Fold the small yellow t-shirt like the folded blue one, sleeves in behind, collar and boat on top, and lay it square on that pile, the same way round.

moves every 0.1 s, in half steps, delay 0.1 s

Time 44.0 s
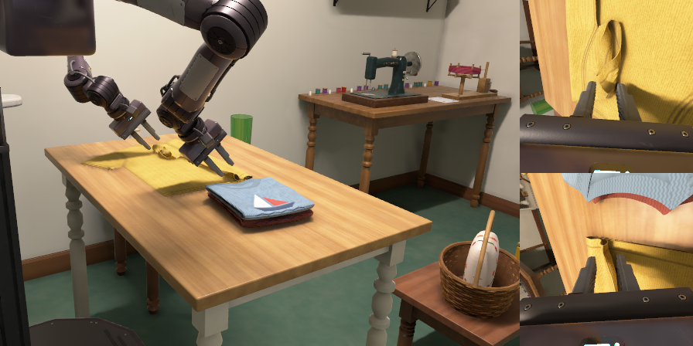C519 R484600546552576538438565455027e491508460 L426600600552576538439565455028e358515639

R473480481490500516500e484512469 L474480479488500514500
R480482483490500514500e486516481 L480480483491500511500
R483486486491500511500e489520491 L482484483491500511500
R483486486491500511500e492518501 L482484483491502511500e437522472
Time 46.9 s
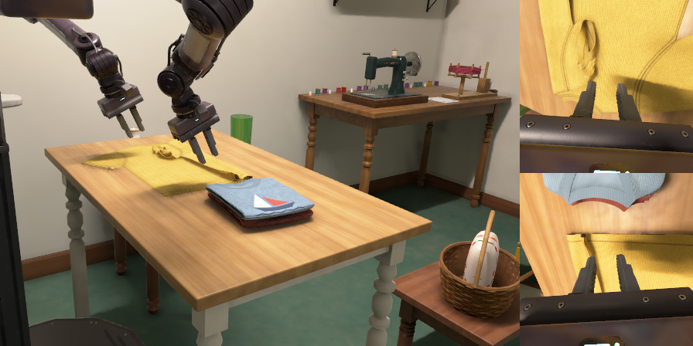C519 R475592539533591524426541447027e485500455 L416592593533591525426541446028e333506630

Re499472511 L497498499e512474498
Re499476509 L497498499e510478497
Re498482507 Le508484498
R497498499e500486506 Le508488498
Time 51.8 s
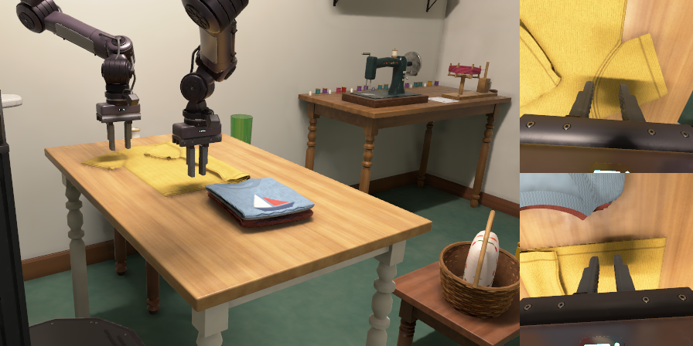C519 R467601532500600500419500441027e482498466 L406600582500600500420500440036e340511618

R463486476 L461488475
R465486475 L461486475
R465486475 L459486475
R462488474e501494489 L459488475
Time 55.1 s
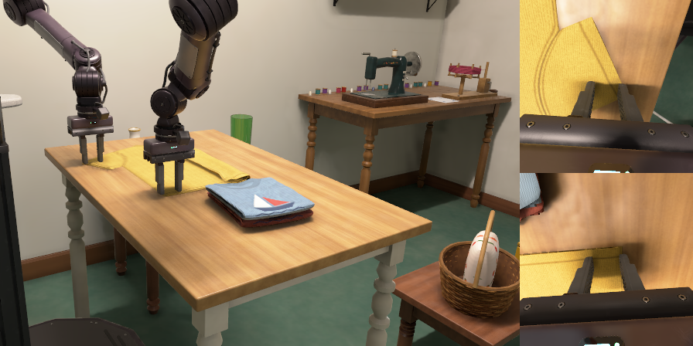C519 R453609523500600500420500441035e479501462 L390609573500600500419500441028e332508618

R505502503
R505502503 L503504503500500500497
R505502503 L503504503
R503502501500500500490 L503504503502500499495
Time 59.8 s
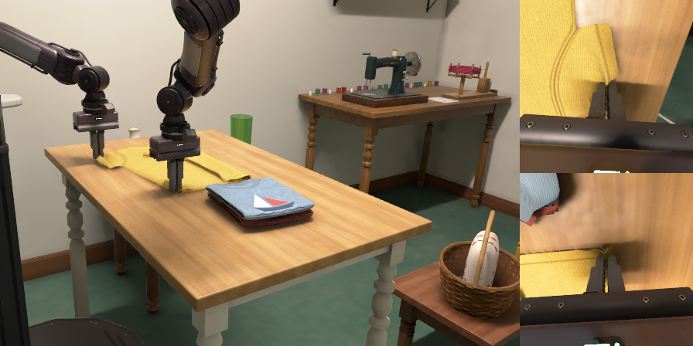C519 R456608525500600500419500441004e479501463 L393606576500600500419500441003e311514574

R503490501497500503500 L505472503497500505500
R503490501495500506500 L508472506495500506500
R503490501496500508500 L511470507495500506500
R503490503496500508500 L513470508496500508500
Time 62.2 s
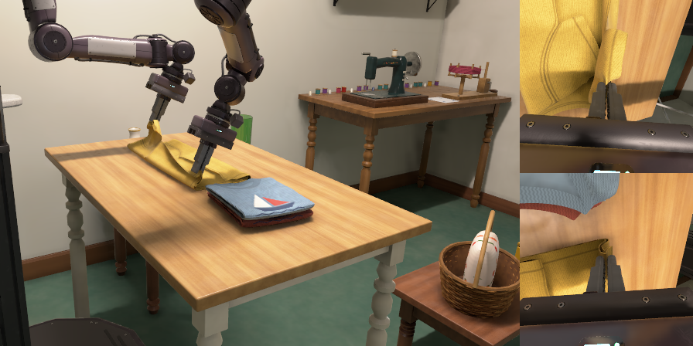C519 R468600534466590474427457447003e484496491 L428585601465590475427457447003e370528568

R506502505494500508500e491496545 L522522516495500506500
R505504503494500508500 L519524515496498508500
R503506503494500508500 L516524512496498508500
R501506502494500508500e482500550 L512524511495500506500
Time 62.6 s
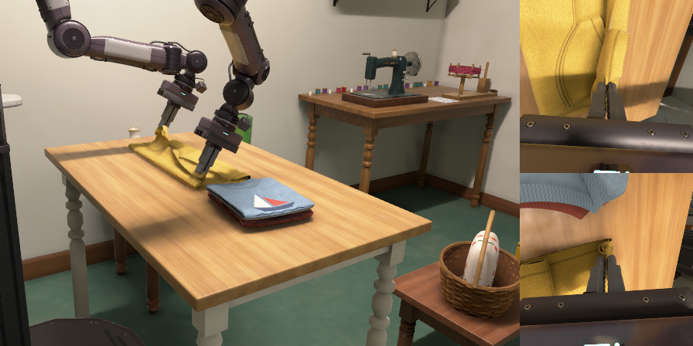C519 R470601535460587471430450449003e482496500 L433590605460587471430450449003e379526576

R500504500494500506500 L509524510495500506500
R503504501495500506500 L508524506495500506500
R500506500495498506500 L508524504495500506500
R500504500e475502541 L505524503
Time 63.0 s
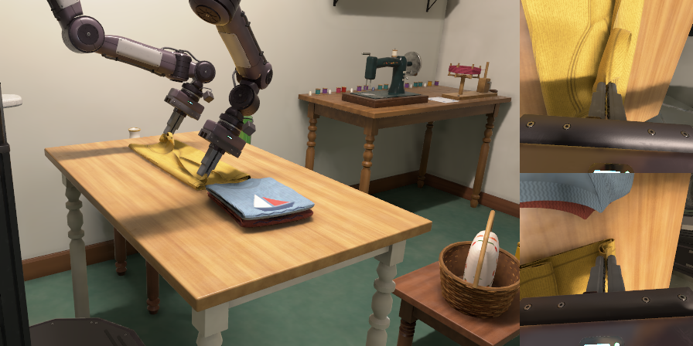C519 R470603536455583467433444451003e478496509 L436596607455583467433445451003e386523582

R498502501e485496526 L503522503
R499504498e489498518 L501522502500500500500
R496504495e488502516 L497520499
Re491502511 L497512499
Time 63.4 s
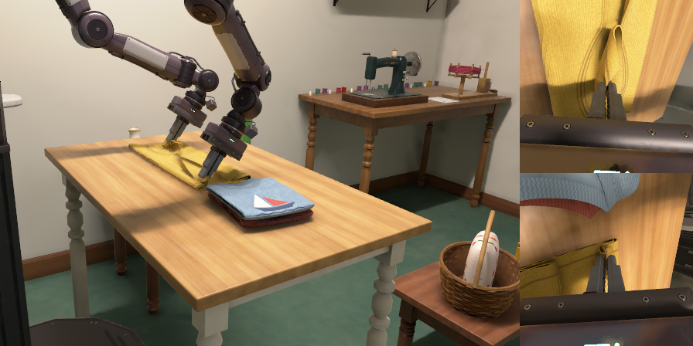C519 R471604536454582466434443451003e475496514 L437602608454582466434443451003e390520587

hold
R497498497
hold
hold
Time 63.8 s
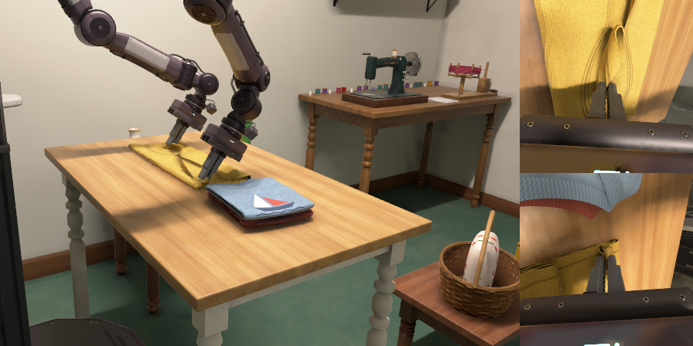C519 R471605536454582466434443451003e475496515 L437604608454582466434443451003e391519588

hold
hold
R494496495
R494496494
hold
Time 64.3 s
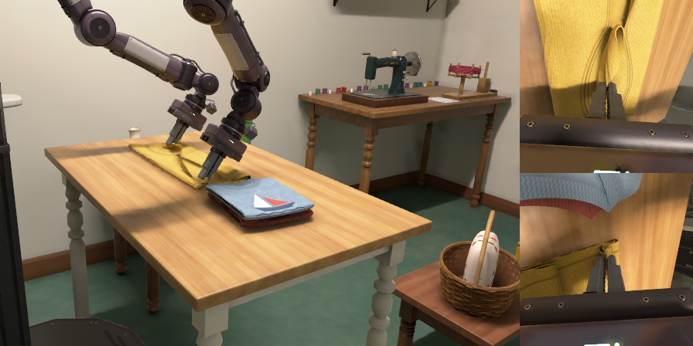C519 R471605536454582466434443451003e475496515 L437604608454582466434443451003e391519588

R496496495501502502500
hold
hold
R495496497
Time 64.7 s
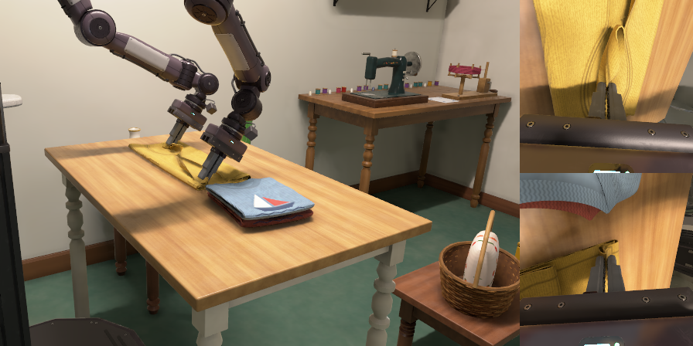C519 R471605536453582466434442452003e475496514 L437604608454582466434443451003e391519588

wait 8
R494498495 L497498497
R492500494 L494500495
R491500492e504496501 L492500494
R489498491500500500510e510492497 L489500493500500500510
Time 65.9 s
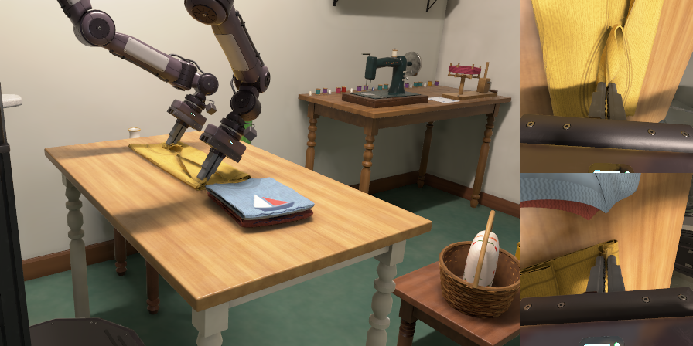C519 R470605536453582466434443452003e476496513 L437604608454582466434443451003e390519587

R491496490499500498507e510492493 L489496491
R490494488501500497520e513492488 L489494491501500497528
R489492491503500497500e515492481 L487492492
R489490491503500495527e517492476 L487490492503500497531
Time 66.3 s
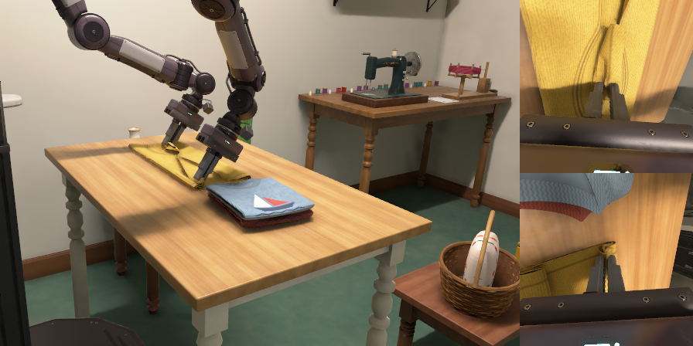C519 R468605534455583467433444451007e479494510 L435603606455583467433444451016e387521585

R492492494505500494500 L489490493505500494500
R495494497506500492500 L492492494506500492500
R497496499509500489500 L497494497508500487500
R499498498512500484500 L500498500512500484500
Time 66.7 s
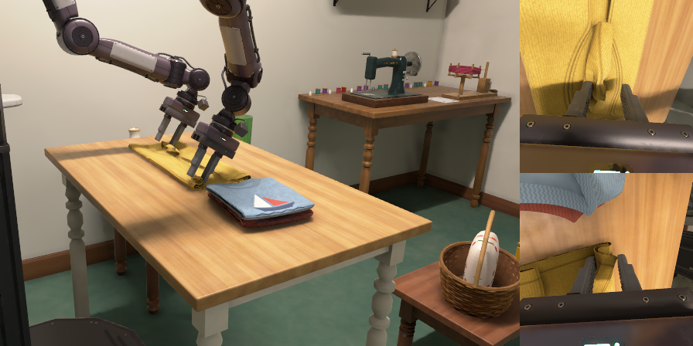C519 R467603533459586470430450449030e484492503 L434602605459586470430450449040e382525580

R501500497516500478500 L498504501516500478500
R502502499519500475500 L498506501519500475500
R500502500521500472500 L500504500521500472500
R501502502521500472500 L500504500521500472500
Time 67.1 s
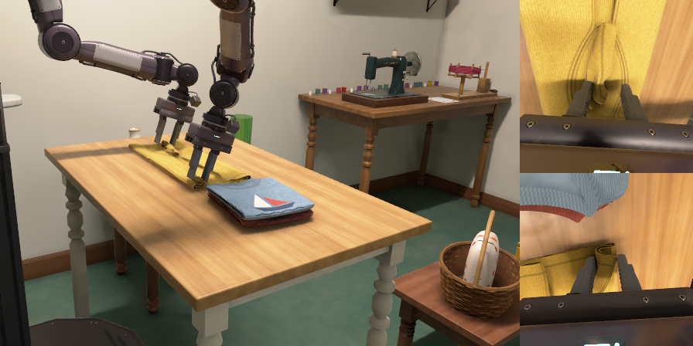C519 R468604533475595482423469444030e488489492 L434602605475595482423470444040e371528575

R501502502519500473500 L500504500519500473500
R501504502517500476500 L501506502517500474500
R503504501517500476500 L501506502517500476500
R503502501517500476500 L503504501517500476500
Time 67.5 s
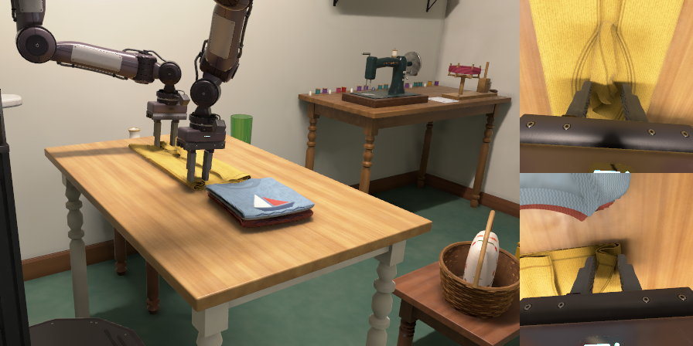C519 R468605534495600496419494441030e490488482 L434604605495600497420494441040e357530573

R500500500516500478500e502496480 L503502501514502479500
R503498501514500483500 L503502501512500484500
R508498504508500487500 L508500504508500487500
R508500506507500489500 L513498508507500489500
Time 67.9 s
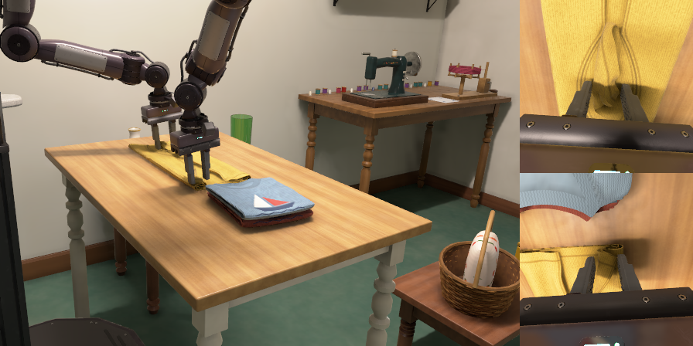C519 R469605534510599507420512442030e490487477 L435604606510599507420512441040e346529576

R511500509506500492500 L519496513506500492500
R514498510505500494500 L523496514504500492500
R514498512505498496500 L525498513505500494500
R516498512503500497500 L523498514503500497500
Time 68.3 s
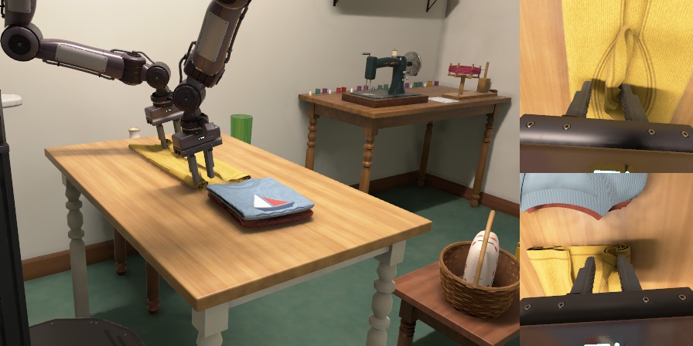C519 R472605536516598511421519442030e490487476 L440604609516598511421520442040e346529579

R517498514 L526498515
R517498514 L525498513
R517498514 L525498513
R517498514 L523498512
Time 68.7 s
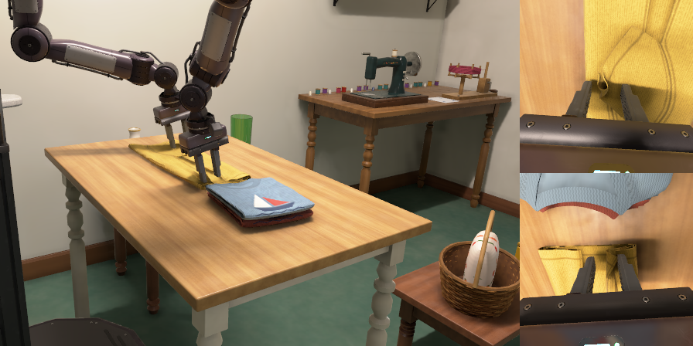C519 R476605539516598512421520442030e490487477 L446604612517598512421521442040e351529581

R516498512 L520498510
R514498510 L518496511
R509494510 L514492510
R505486509498500501500 L511486509499500503500
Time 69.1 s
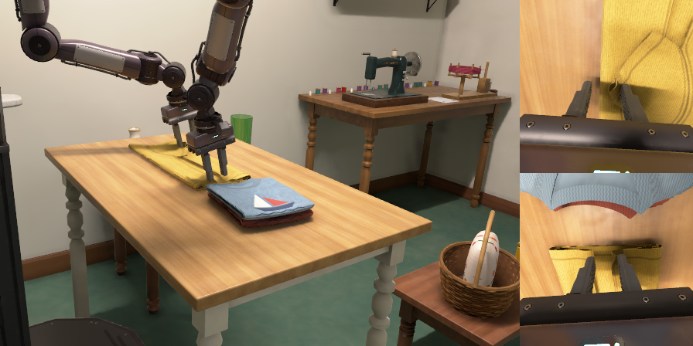C519 R480605542516598512421520442030e490487479 L451603615517598512421521442040e357529583

R505478509497500503500 L509480508497500505500
R503472510497500505500 L509474508495500506500
R499470509495500506500 L506472506495500506500
R497470509494500506500e505486517 L502472508495500506500
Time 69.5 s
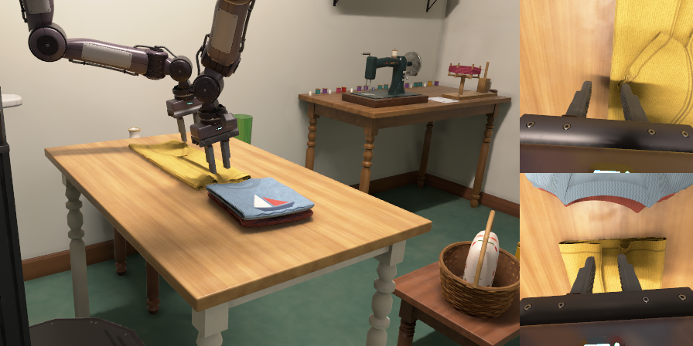C519 R481600544514599510420517442030e491485480 L453599616513599510420516442040e361529583

R493470511494500508500e506484519 L500472506495500506500
R491470511494500508500 L495472506494500508500
R487470511494500508500 L495472506494500508500
R485470511492500509500 L494472508494500508500
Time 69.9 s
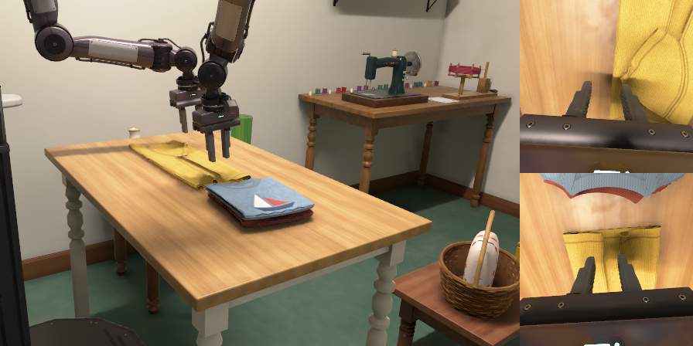C519 R480593547508600506420509441030e492482483 L454593618508600506419510442040e365528581

R483468514493500511500 L492470509493500511500
R481470514493500511500 L492472509491500511500
R485482507 L494482506
R494492502 L496494501499500503500
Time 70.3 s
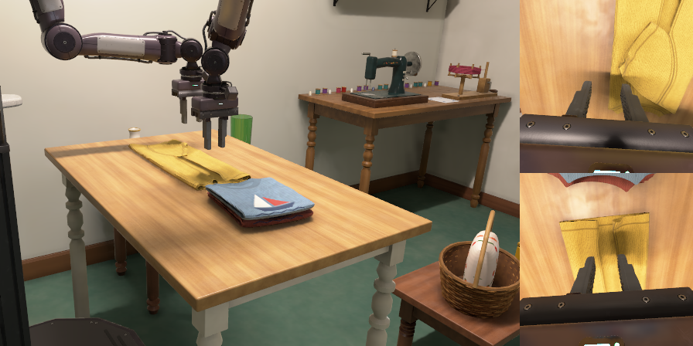C519 R477587550500600500419501441030e493481487 L453587620501600500419501441040e371528580

hold
hold
hold
R497500499498500501500
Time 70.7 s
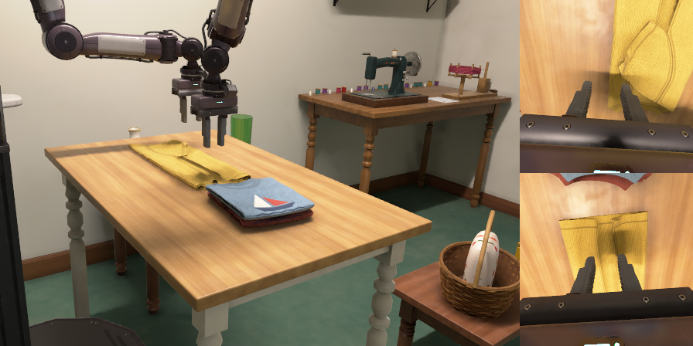C519 R476586550500600500419500441030e493480487 L452587620500600500419500441040e372527580

hold
L498498501
L498498501
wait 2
B500500504
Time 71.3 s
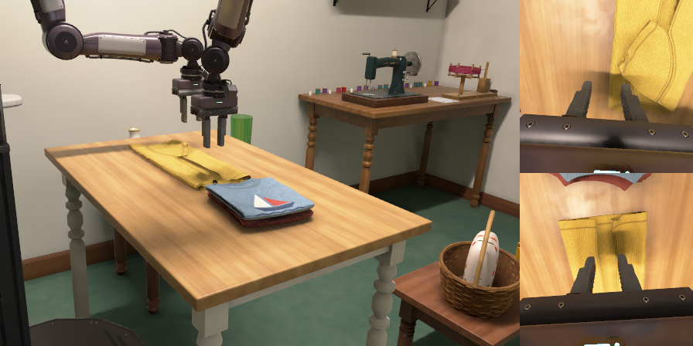C519 R476587550500600499419500441030e493480488 L452587620500600500419500441040e372527580

B500500515
B500500530
B500500544
B500500556
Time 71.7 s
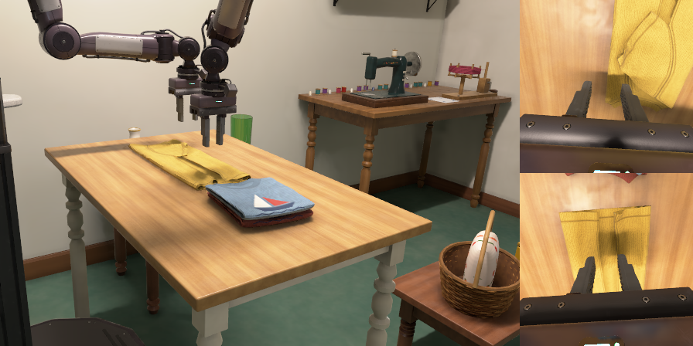C519 R475587554500600500422500437030e494480493 L448587623500600500422500437040e369527580

B500500563
B500500567
B500500567
B500500564
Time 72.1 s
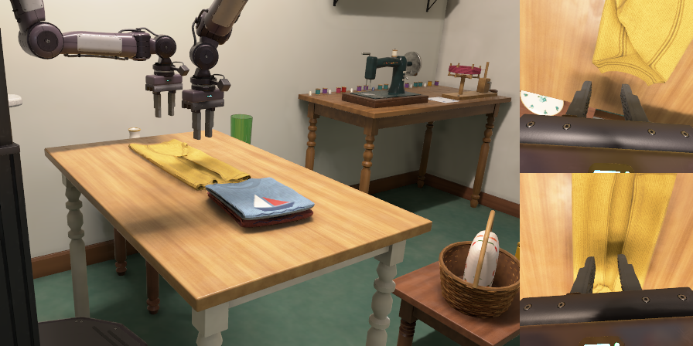C519 R465587572500600499435500424030e496480516 L426587636500600500435500424040e357527577

B500500556
B500500545
B500500531
B500500515
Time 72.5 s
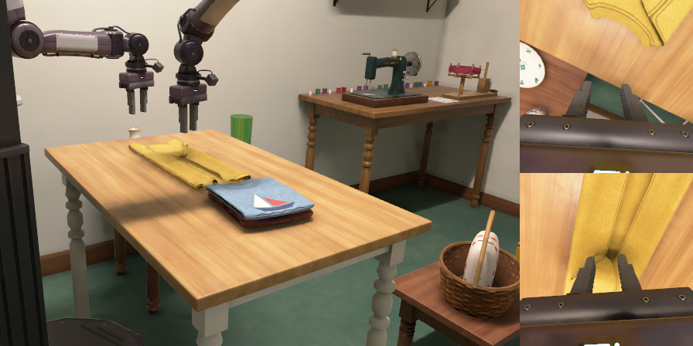C519 R455587586500600499449500414030e494480537 L406587642500600500448500414040e346527573

hold
hold
R497496505500494500505 L501496491500494500503 B500500500
R493494513500488500500 L502494487500488500500
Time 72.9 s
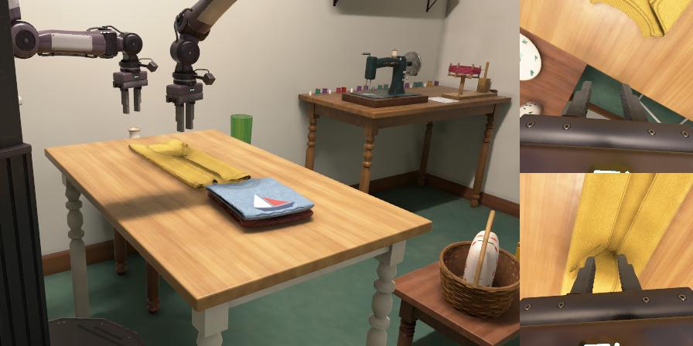C519 R452587589500600499452500412030e493480540 L401587643500600500452500412040e345527572

R493496511
hold
L497500499500498500503e503500497
hold
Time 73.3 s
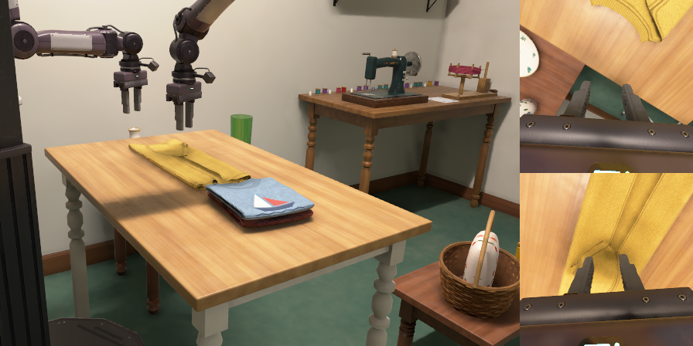C519 R451586591500600499457499410035e492480542 L401586642500600500457500410043e344528571

hold
L499498498
hold
Le514498506
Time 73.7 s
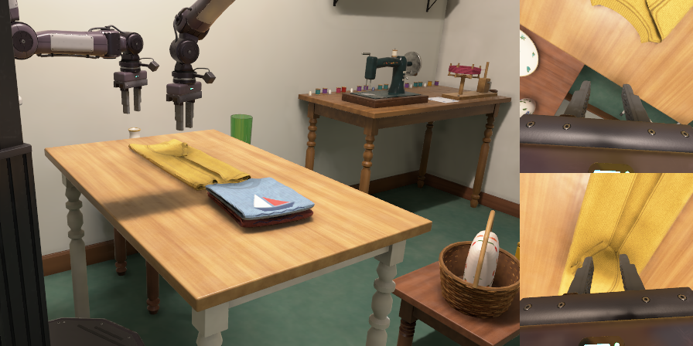C519 R451586591500600499457500410035e492480542 L401586641500600500457500410043e344528570

R499498498500498500507
R497496505500494500500 L501496489500496500500
R494494514500488500500 L503494482500488500500
R489492525500480500500 L504492480500480500500
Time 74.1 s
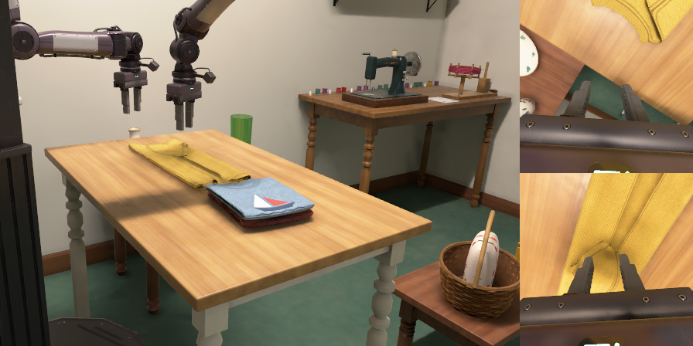C519 R451586592500600499459499409038e492480543 L401586641500600500458500409043e345528570

R488492527500478500500 L503492478500478500500
R488492529502476499500 L505492475500476500500
R487492531502474499500 L508492472500474500500
R488490533500472500500 L509490470500472500500e501498504
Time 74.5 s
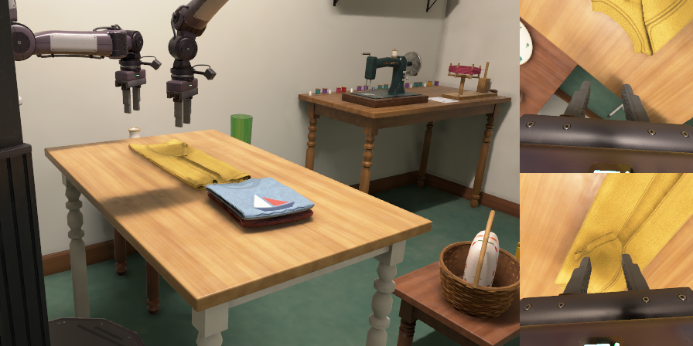C519 R449585598500600500474500403042e489479548 L402585636500600500474500403043e344528568

R486488536500472500500 L507490468500470500500
R486488536500470500500 L507490470500470500500
R486490534500470500500 L507490468501470502500
R484490536500470500500 L509488468500470500500
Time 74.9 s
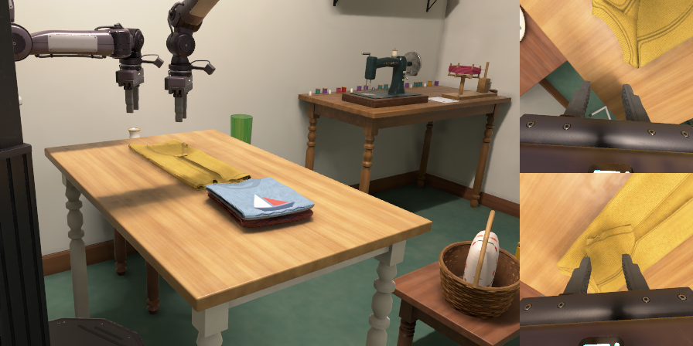C519 R446583606500600499497499400042e484477554 L405583630501600500497500400043e343528568

R484490536500470500500 L509488468500470500500
R486488536502470499500 L509490468500470500500
R486488536502470499500 L509490470500470500500
R486490536500470500500 L509488470500472500500
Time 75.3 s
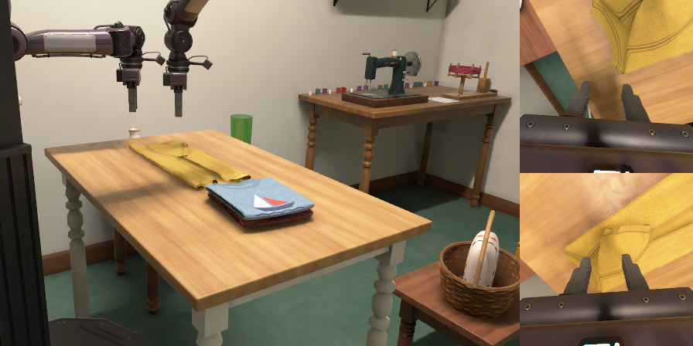C519 R443581615500600500520500402042e478475561 L407581623500600500520500402043e340529569

R488490533500472500500 L508490472500472500500
R489490531502474499500 L508492472498474501500
R488490529502476499500 L508490472500476500500
R490492526500478500500 L507490475500478500500
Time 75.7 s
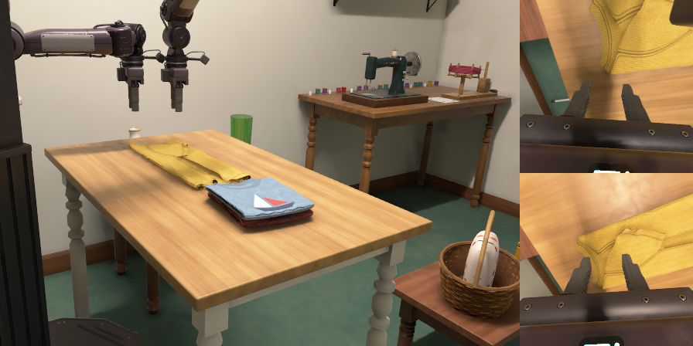C519 R440579623500600500541500409042e471473566 L409579617500600500541500409043e339528571

R490492522500480500500 L503494482500486500500
R494494514500486500500 L500498494500494500500
hold
R499498498 L501498497
